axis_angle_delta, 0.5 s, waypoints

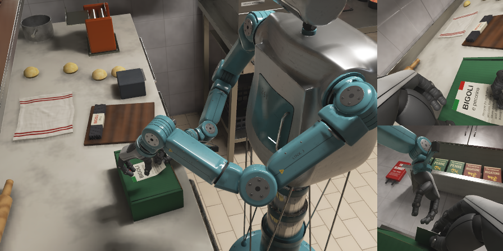R 453 -90 99, 78 49 -40, 50 -8 86, 0, tips 16 41 123, 22 51 124, 5 52 124. L 531 -31 141, -13 -6 -99, -81 58 7, 30, tips 15 -24 124, 21 -69 126, 4 -70 126. Base. Camera 663 835 987, -25 -74 -62, -94 34 -3

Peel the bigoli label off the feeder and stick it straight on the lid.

right position: -0.1 -0.1 -0.3; thumb: 0.2 1.3 -0.5; index: -0.2 -1.1 -0.5; middle: 0.0 -0.5 -0.3
left position: -2.4 -5.5 -3.3; rotation: -0.45 -0.89 0.05 1.8; gripper: 3.0; thumb: 0.0 0.0 0.0; index: 0.0 0.0 0.0; middle: 0.0 0.0 0.0
base: 0.0 0.0 0.0
